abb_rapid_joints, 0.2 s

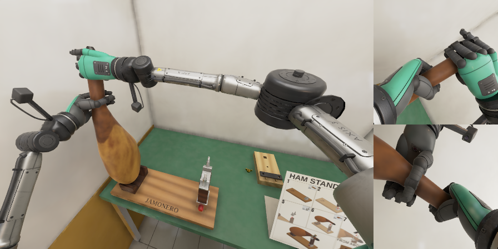R joints 95 14 -90 74 -21 1 40, 623 184 614, 90 42 -12, -39 90 21, 0, tips 25 41 118, 20 49 122, 5 44 120, -11 45 119, -27 88 109. L joints 18 21 -4 112 45 -37 78, 582 142 537, 46 -88 4, -89 -46 2, 0, tips 13 -35 120, 21 -51 122, 4 -41 122, -12 -49 119, -27 -88 110. Torso joints 447. Base. Head -12 36. Camera 89 -17 743, 79 -17 -59, -21 -98 0
T_ROB_R: MoveAbsJ [94.9,14.2,-90.3,74.3,-21.3,0.7,39.6], vmax, fine, tool0;
T_ROB_R: g_MoveTo 0.0;
T_ROB_R: Set_thumb [25.4,40.8,118.4];
T_ROB_R: Set_index [20.0,49.3,122.4];
T_ROB_R: Set_middle [5.1,43.9,120.5];
T_ROB_R: Set_ring [-11.3,45.3,119.3];
T_ROB_R: Set_little [-27.3,88.3,109.5];
T_ROB_L: MoveAbsJ [18.2,20.5,-4.5,112.3,44.6,-37.0,77.8], vmax, fine, tool0;
T_ROB_L: g_MoveTo 0.0;
T_ROB_L: Set_thumb [13.0,-34.6,120.2];
T_ROB_L: Set_index [20.7,-51.3,122.1];
T_ROB_L: Set_middle [3.9,-41.4,122.2];
T_ROB_L: Set_ring [-11.8,-48.6,119.1];
T_ROB_L: Set_little [-27.5,-87.7,109.7];
Set_torso [447.4];
Set_base [0.0,0.0,0.0];
Set_head [-12.1,35.9];

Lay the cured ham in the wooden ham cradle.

T_ROB_R: MoveAbsJ [95.0,14.2,-90.1,74.3,-21.4,0.8,39.5], vmax, fine, tool0;
T_ROB_R: Set_thumb [20.3,60.8,109.1];
T_ROB_R: Set_index [19.6,35.6,116.1];
T_ROB_R: Set_middle [5.1,43.8,120.4];
T_ROB_R: Set_ring [-12.0,45.4,119.9];
T_ROB_R: Set_little [-27.0,88.3,109.5];
T_ROB_L: MoveAbsJ [18.3,20.5,-4.4,112.6,44.4,-37.4,78.2], vmax, fine, tool0;
T_ROB_L: Set_thumb [18.2,-60.2,110.0];
T_ROB_L: Set_index [19.9,-39.2,116.8];
T_ROB_L: Set_middle [5.5,-37.0,119.3];
T_ROB_L: Set_ring [-11.9,-49.1,119.2];
T_ROB_L: Set_little [-27.0,-89.1,109.5];
Set_base [-0.1,-0.1,0.0];
Set_head [-11.9,35.8];
